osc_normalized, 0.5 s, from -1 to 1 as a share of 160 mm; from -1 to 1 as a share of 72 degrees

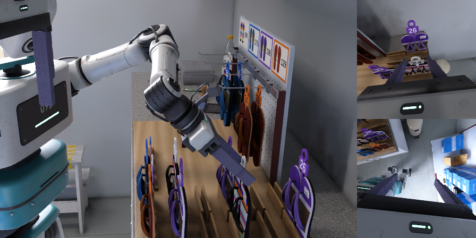R 312 -312 1345, 0 0 -100, 0 -100 0, 128. L 606 51 1111, 66 26 -71, 37 -93 0, 68. Base. Camera 702 -836 1572, -25 90 -36, 96 28 1

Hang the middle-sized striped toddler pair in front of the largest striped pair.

[0.000, 0.000, 0.000, 0.000, 0.000, 0.000, -1.00, 0.007, -0.001, -0.006, 0.000, 0.000, 0.000, 0.29, 0.000, 0.000, 0.000]
